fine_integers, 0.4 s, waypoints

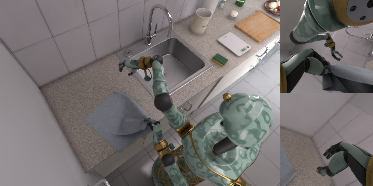R 142 -562 1134, 20 -28 -94, 54 -77 34, 36, tips 13 15 104, 18 64 105, 4 64 105. L 204 -291 1093, 5 -92 -40, 35 39 -85, 0, tips 11 -34 105, 18 -40 105, 3 -39 106. Camera 453 -81 1867, -35 -39 -85, -80 60 5
14186,-56245,113385,26769,8520,1513,3599,1277,1524,10438,1775,6376,10524,356,6390,10517,20355,-29132,109347,4004,24127,-15670,0,1119,-3430,10501,1828,-4021,10491,333,-3948,10590

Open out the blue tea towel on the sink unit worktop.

14169,-56225,113415,26770,8520,1512,3603,1286,1469,10454,1769,6384,10527,355,6409,10522,18795,-29326,105992,3585,24447,-16363,54,1836,-7344,7989,1352,-1493,8861,535,-2504,9640
